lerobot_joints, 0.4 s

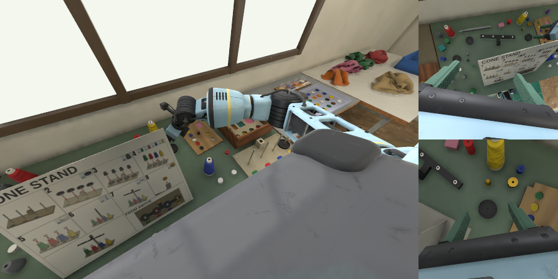R joints 92 33 -85 92 -117 58 24, 593 -98 893, 39 30 -87, 62 -79 1, 78. L joints 107 74 -43 120 -80 100 23, 416 344 1226, 46 -22 -86, -43 -90 0, 110. Torso joints 456. Base. Head -30 50. Camera 150 -38 1368, 56 -32 -77, -50 -87 0
{"right_j1.pos": 92.3, "right_j2.pos": 32.9, "right_j3.pos": -84.9, "right_j4.pos": 91.8, "right_j5.pos": -117.3, "right_j6.pos": 58.3, "right_j7.pos": 24.3, "right_grip.pos": 71, "left_j1.pos": 107.2, "left_j2.pos": 73.6, "left_j3.pos": -43.2, "left_j4.pos": 120.1, "left_j5.pos": -79.8, "left_j6.pos": 99.9, "left_j7.pos": 23.0, "left_grip.pos": 100, "t1.pos": 456.5, "forward.pos": 0.0, "left.pos": 0.0, "turn_left.pos": 0.0, "pan.pos": -30.1, "tilt.pos": 50.0}

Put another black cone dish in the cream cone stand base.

{"right_j1.pos": 89.8, "right_j2.pos": 29.5, "right_j3.pos": -85.7, "right_j4.pos": 86.6, "right_j5.pos": -119.0, "right_j6.pos": 55.1, "right_j7.pos": 22.3, "right_grip.pos": 71, "left_j1.pos": 107.1, "left_j2.pos": 73.7, "left_j3.pos": -43.1, "left_j4.pos": 120.1, "left_j5.pos": -79.8, "left_j6.pos": 99.8, "left_j7.pos": 22.9, "left_grip.pos": 100, "t1.pos": 456.4, "forward.pos": -0.1, "left.pos": -0.1, "turn_left.pos": 0.0, "pan.pos": -30.0, "tilt.pos": 50.0}
